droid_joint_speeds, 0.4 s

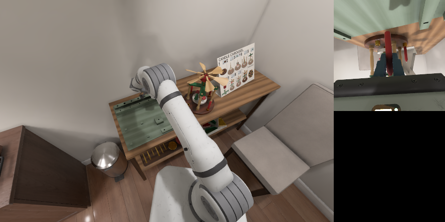R joints -38 61 73 -52 78 -44, 638 237 119, 27 -77 -57, 94 33 0, 13. Torso joints 532. Camera -2 159 776, 61 7 -79, 12 -99 0

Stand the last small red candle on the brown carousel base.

[0.42, 0.00, 0.03, 0.22, 0.19, 0.19, 0.93, 0.000]
